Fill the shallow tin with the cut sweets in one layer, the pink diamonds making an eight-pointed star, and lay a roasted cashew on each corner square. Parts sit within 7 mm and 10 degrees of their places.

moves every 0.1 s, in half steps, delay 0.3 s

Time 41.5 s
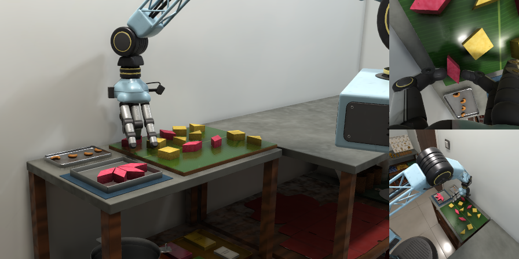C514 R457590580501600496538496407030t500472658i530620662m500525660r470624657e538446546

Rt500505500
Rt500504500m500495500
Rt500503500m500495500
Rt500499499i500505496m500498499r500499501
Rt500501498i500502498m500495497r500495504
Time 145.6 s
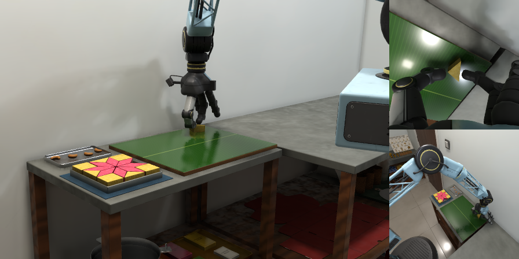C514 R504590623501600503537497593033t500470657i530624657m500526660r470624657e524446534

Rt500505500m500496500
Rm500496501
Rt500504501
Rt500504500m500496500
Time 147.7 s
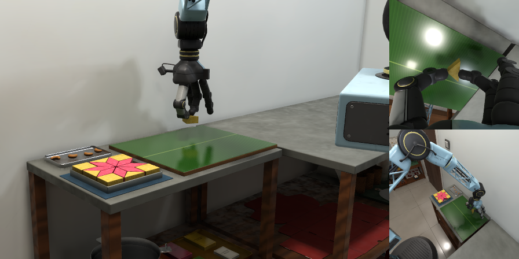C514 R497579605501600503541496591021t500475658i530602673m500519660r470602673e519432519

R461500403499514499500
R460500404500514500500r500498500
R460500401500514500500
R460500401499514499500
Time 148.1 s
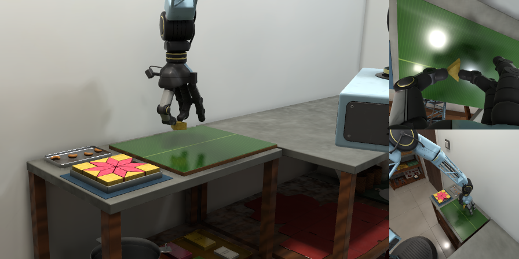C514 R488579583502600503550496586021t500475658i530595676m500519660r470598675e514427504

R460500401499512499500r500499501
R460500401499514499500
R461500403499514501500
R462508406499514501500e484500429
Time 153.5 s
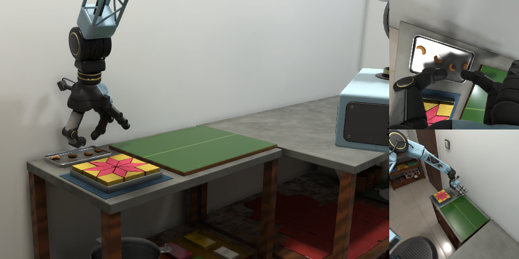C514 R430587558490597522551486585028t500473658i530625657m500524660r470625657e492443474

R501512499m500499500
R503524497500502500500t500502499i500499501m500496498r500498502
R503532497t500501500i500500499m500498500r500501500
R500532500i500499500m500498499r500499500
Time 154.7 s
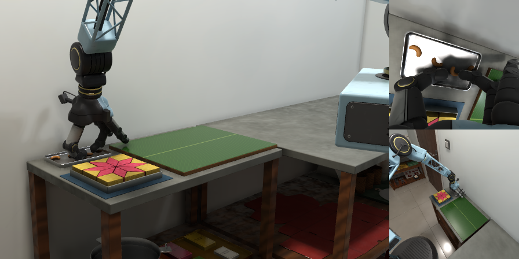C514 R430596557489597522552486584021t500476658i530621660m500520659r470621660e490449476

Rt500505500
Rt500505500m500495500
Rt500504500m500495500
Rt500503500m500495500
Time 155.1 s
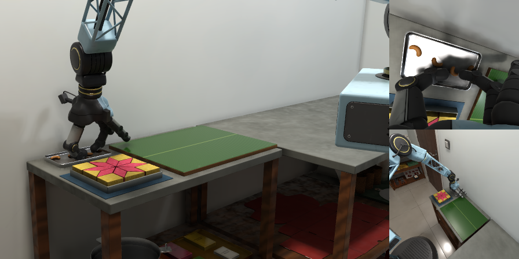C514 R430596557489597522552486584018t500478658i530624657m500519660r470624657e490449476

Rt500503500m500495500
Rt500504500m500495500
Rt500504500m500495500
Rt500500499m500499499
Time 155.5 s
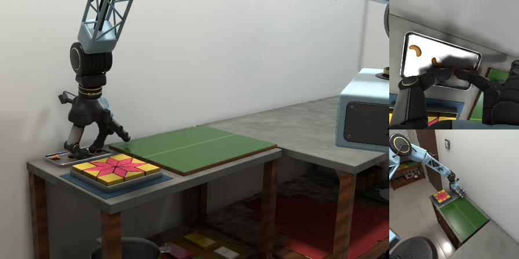C514 R430596557489597522552486584008t500482658i530624657m500513660r470624657e490449476

Rt500501498i500497502m500496498r500498501
Rt500502497i500493506m500495496r500494505
Rt500503498i500493506m500494497r500493506
Ri500492506r500492506
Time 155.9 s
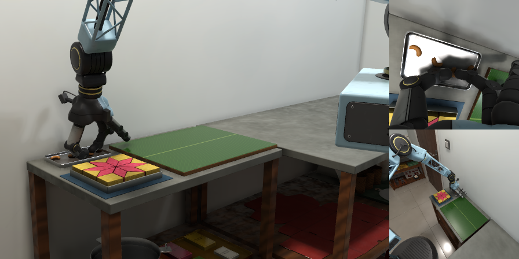C514 R430596557489597522552486584005t500483659i530624657m500512661r470624657e490448476

Ri500492506r500492506
Ri500492506r500492506
Ri500492505r500492505
Ri500492505r500492505
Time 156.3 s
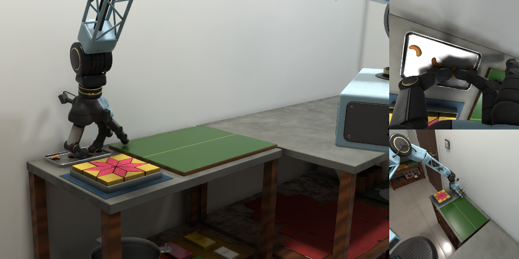C514 R430596557489597522552486584005t500483658i530616664m500511660r470616664e490449476

R500492500
R500480500i500494504r500492505
R500462500i500495503r500492504
R503446497
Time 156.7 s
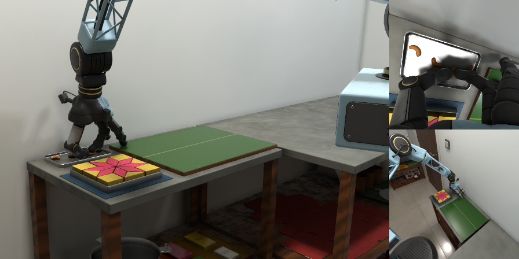C514 R430596557490597523552486584005t500483658i530606670m500511660r470610668e490449476

R515446487
R529454475500498500500
R535468467499490499500e524452479
R538482467500480497500e528454493
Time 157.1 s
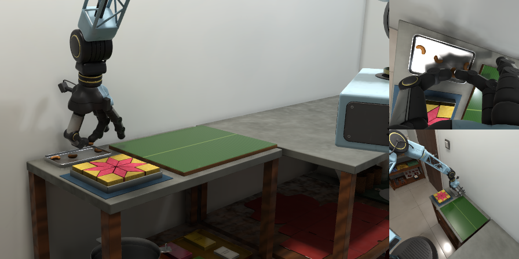C514 R431587557489597523552486584005t500483658i530601673m500511660r470601673e492443474

R538494467500466497500e533452517
R538498470500454497500e541450538
R538500470498448496500
R537500469500446494500
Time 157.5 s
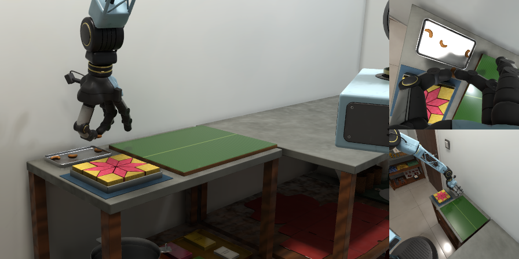C514 R438581550487597522542485590005t500483658i530601674m500511660r470601673e498433471

R537500469501444496500
R539500466500444497500
R541500467500446497500
R541500467500446497500
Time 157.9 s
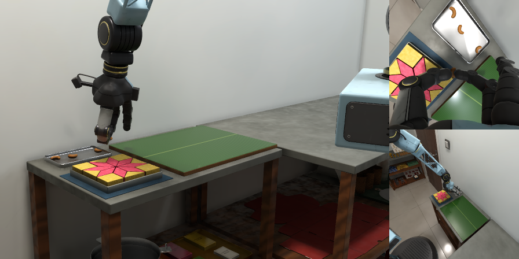C514 R446581543483597517503484599005t500483658i530601674m500511660r470601673e507422480

R541500464500444497500
R542500465500444497500
R544500464501446499500
R544500464501446499500
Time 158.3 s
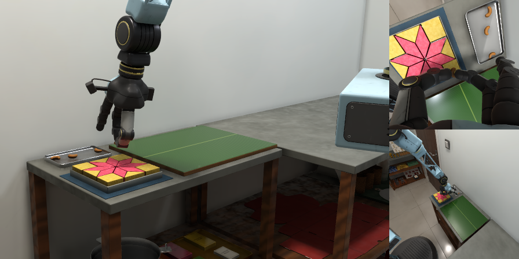C514 R455581535479597510462483591005t500483658i530601674m500511660r470601673e518415491

R544500464501446499500
R541500464501446499500
R541500464501446499500
R538502467501450499500
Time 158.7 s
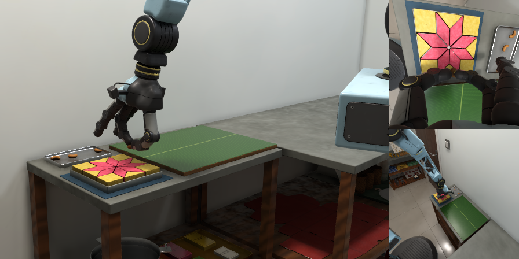C514 R464581527478597503428481567005t500483658i530601674m500511660r470601673e528411500

R530512476501462499500
R520520483500474500500
R510516492499486499500
hold
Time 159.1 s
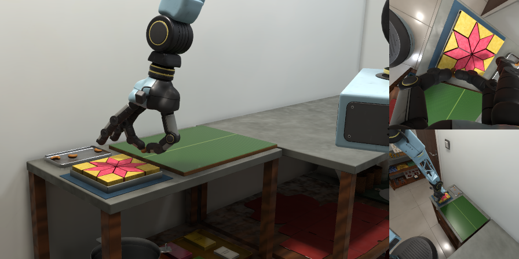C514 R473581520478598497408480534005t500483658i530601674m500511660r470601673e536408507

hold
R499508499500496500500
R497516500499492501500
R497522500499494501500
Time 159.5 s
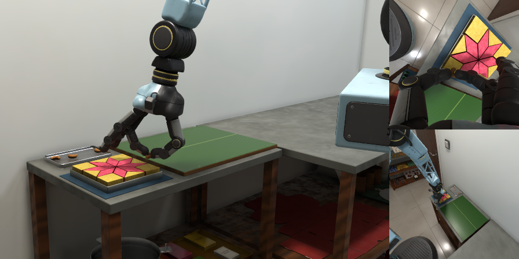C514 R474583518479598495405481525005t500483658i530601674m500511660r470601673e536410511

R500524500
R500518497
R500512500
R501506501
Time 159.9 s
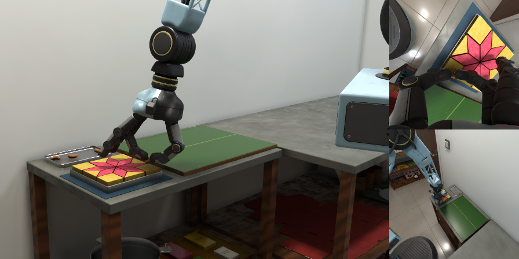C514 R474587518479598493404481521005t500483658i530601674m500511660r470601673e536413514

hold
hold
Rt500502499m500497498
Rt500501500m500499500
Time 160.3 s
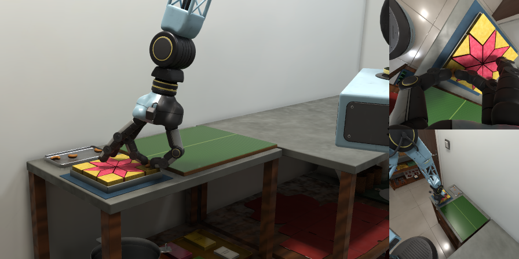C514 R474589518479597493404481522005t500483658i530601674m500511660r470601673e534415515

Rt500499500m500501500
hold
Rt500498500m500502500
Rt500498500m500502500
Rt500495500i500510494m500507500r500510495
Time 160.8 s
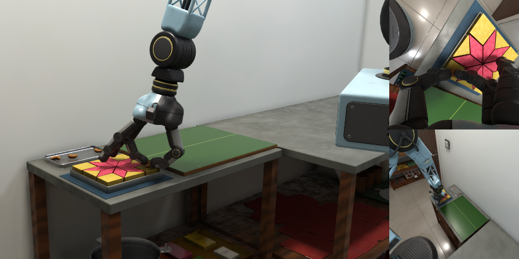C514 R474589518479597493404481522006t500483658i530601674m500512660r470601673e534415515

Rt500492500i500516490m500509500r500514492
Ri500516489r500516490
Rt500494500i500513490r500514489
Rt500495501i500509492r500511491
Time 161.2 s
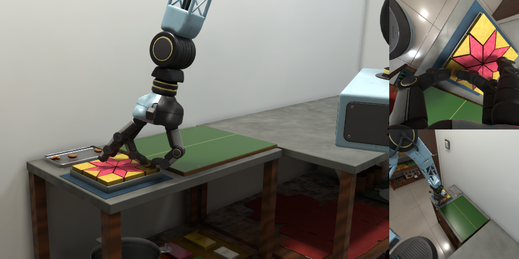C514 R474589518479597493404481522012t500480658i530605671m500515660r470605671e534415515

Ri500507494
Rt500497501r500504497
hold
R500500500i500501499r500501499
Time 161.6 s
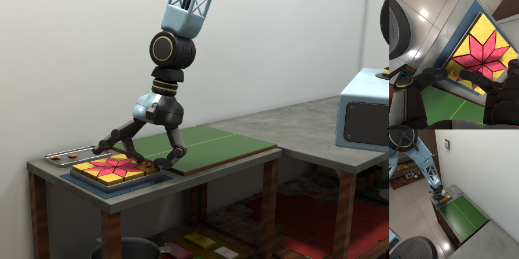C514 R474589518479597493404481522024t500474657i530621660m500522660r470621659e534415515

R500498500t500499501
R500490500
R500478500t500501501
R497468500501496499500t500503500
R490464505501492499500t500504500
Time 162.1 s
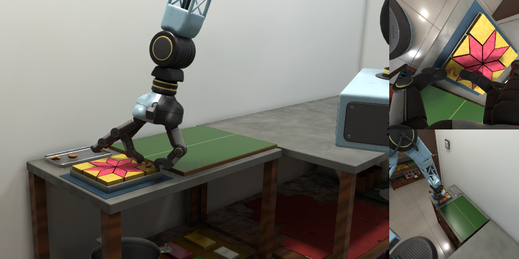C514 R474589518479598493404481521026t500472658i530624657m500522660r470624657e534415515

R482470511503482500500
R475486518503474497500
R466496523504468496500
R463502523506464497500
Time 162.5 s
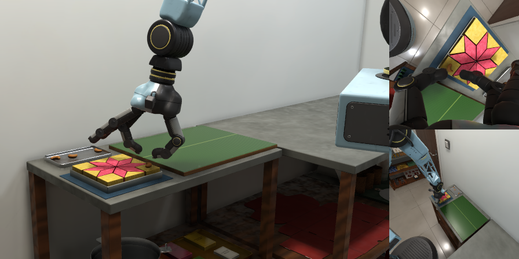C514 R473582519479598494403481517024t500475658i530624657m500522660r470624657e537411512

R464500524506464497500
R464500524506466497500
R463500523507466498500
R464500522507464498500
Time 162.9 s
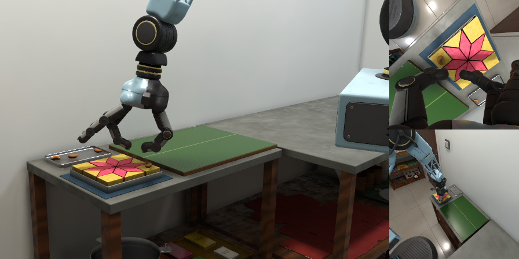C514 R466581523484598492402483491023t500476658i530624657m500522660r470624657e536413514

R466498523506464500500
R464500524506464500500
R463500523506464500500
R464500522507466501500
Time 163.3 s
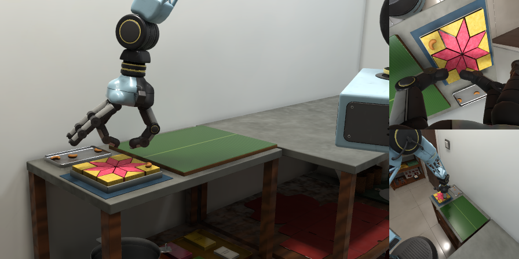C514 R458581528488599493408486464022t500476658i530624657m500522660r470624657e533417517

R464500522507466501500
R466500523507464501500
R466502523507464501500
R463500523506464503500
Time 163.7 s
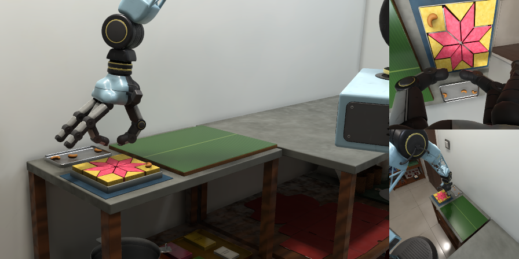C514 R450581533489599495421488440022t500476658i530624657m500522660r470624657e531423522

R464500522506466503500
R466500523506466503500
R466500523507464504500
R464498522506464505500
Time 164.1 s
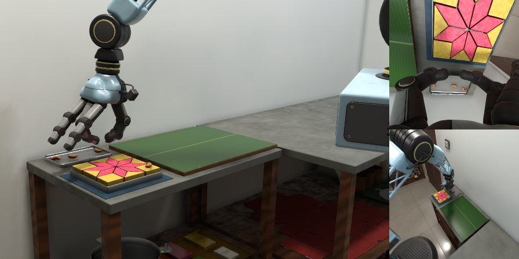C514 R442581538490599496440491420022t500476658i530624657m500522660r470624657e529428526

R464500521504464504500
R466500523504464504500
R467502521504466504500
R466500520505466507500
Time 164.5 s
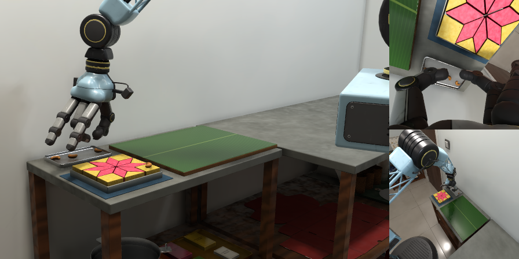C514 R435581543488599497464493407022t500476658i530624657m500522660r470624657e528434530

R467508521503472506500
R467520521502480504500
R471528517502488504500
R477528514
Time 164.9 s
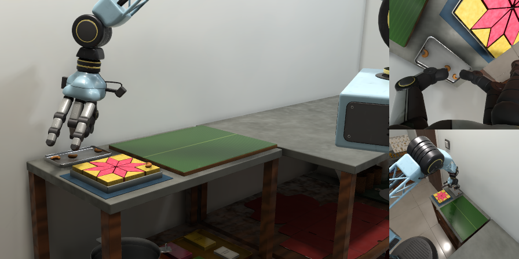C514 R427581548486599497490496401022t500476658i530624657m500522660r470624657e528441535

R485518511
R495510506500500500500
hold
R500498500
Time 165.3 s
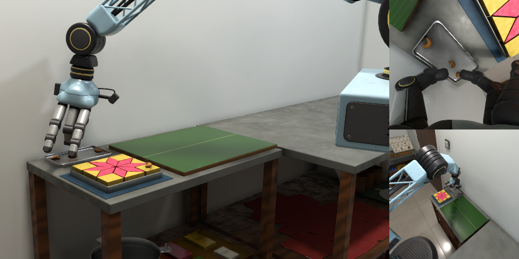C514 R421587552484599497498496400022t500476658i530624657m500522660r470624657e525449538

hold
R500506500500508500500
R500516500501524501500
R499524501501526501500
